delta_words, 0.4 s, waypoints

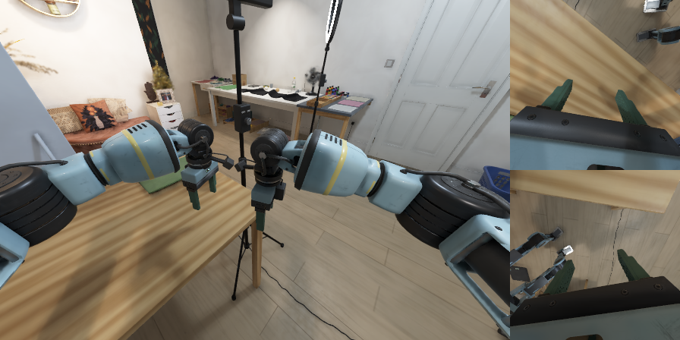R 29 379 328, -2 100 -5, 34 5 94, 80. L -160 380 402, -4 100 -5, -35 -6 -93, 80. Base. Head 0 34. Camera 798, 0 57 82, 100 0 0

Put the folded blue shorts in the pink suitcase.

R left 1 L left 1 tipaway 0 B532525620
